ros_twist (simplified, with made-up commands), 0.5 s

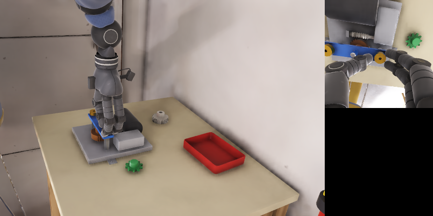R 506 -93 943, -1 1 -100, 38 -93 -1, 27, tips 0 -25 176, 15 24 178, -15 24 178. Camera 486 -861 1371, 21 88 -43, 98 -19 8

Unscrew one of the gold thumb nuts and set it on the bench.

twist: {linear: {x: 0.005, y: -0.002, z: 0.000}, angular: {x: -0.01, y: 0.01, z: -1.81}}
gripper: {position: 0.027}
thumb: {thumb_x: 0.000, thumb_y: 0.000, thumb_z: 0.000}
index: {index_x: 0.000, index_y: 0.000, index_z: 0.000}
middle: {middle_x: 0.000, middle_y: 0.000, middle_z: 0.000}
